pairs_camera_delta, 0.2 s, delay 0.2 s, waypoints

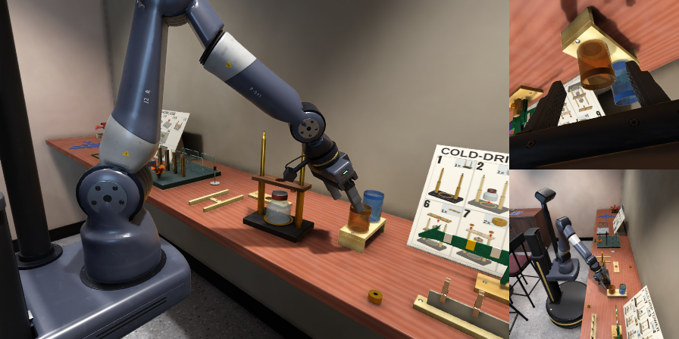R 218 73 657, 51 76 41, -34 -26 90, 73. Base. Camera 360, 4 -96 -27

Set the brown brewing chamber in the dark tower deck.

position x=+15 y=+10 z=+8 rotation rx=+0.0 ry=+0.4 rz=+0.7 grip=-6 | base forward=+0 left=+0 turn_left=+0.0
